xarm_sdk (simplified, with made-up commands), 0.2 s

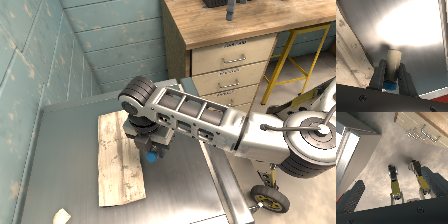R 397 73 1086, 0 0 -100, 0 -100 0, 110. L 403 558 917, -6 1 -100, -98 -18 5, 24. Camera 205 742 1414, 38 -49 -78, -84 -53 -8
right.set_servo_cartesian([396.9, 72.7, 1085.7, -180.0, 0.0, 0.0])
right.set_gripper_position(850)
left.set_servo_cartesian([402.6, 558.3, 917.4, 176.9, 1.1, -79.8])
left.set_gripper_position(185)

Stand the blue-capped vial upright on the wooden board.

right.set_servo_cartesian([396.9, 72.7, 1085.8, -180.0, 0.0, 0.0])
left.set_servo_cartesian([409.2, 574.6, 923.2, 176.6, 10.6, -78.8])
left.set_gripper_position(1)
